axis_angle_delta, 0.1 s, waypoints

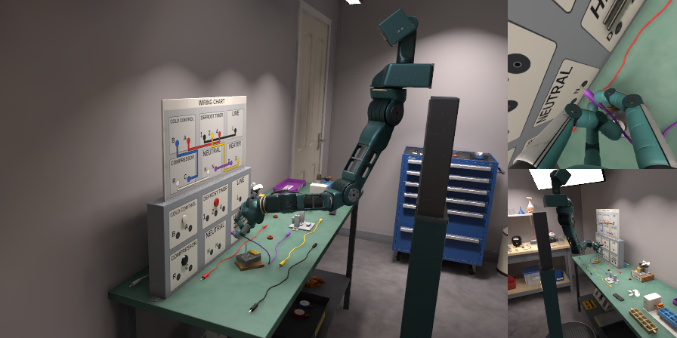R 537 337 959, 59 -4 -80, -80 -2 -59, 20, tips 0 30 106, 10 6 149, -12 7 149. Base. Camera -61 1586 1504, 38 -90 -21, -92 -40 3

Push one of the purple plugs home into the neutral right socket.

position: 1.3 1.6 -3.9; rotation: 0.52 0.83 0.22 5.0; gripper: 0.5; thumb: 0.0 0.0 0.0; index: -1.3 -0.6 -0.8; middle: 1.4 -0.7 -0.8
base: 0.0 0.0 0.0
